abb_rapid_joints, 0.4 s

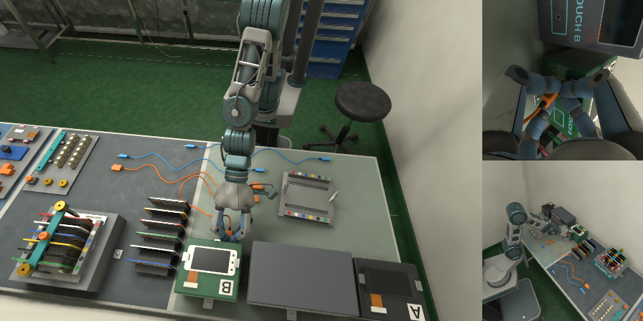R joints -29 29 10 133 -10 -12 33, 683 138 58, 75 17 -64, 60 -57 56, 5, tips 0 -16 151, 8 0 149, 0 8 149, -28 0 159. Torso joints 518. Base. Camera 822 217 689, -51 -18 -84, -34 94 0
MoveAbsJ [-29.4,29.5,10.3,132.7,-9.8,-12.3,33.4], vmax, fine, tool0;
g_MoveTo 5.0;
Set_thumb [0.0,-15.7,151.2];
Set_index [7.6,0.0,149.2];
Set_middle [0.0,8.3,149.2];
Set_ring [-28.1,0.0,158.9];
Set_torso [518.4];
Set_base [0.0,0.0,0.0];

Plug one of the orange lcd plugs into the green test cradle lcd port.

MoveAbsJ [-31.8,32.5,0.8,140.4,-7.5,-11.6,36.0], vmax, fine, tool0;
g_MoveTo 0.1;
Set_thumb [0.0,11.0,133.2];
Set_index [-25.7,0.0,117.1];
Set_middle [0.0,-25.0,117.3];
Set_ring [29.7,0.0,106.5];
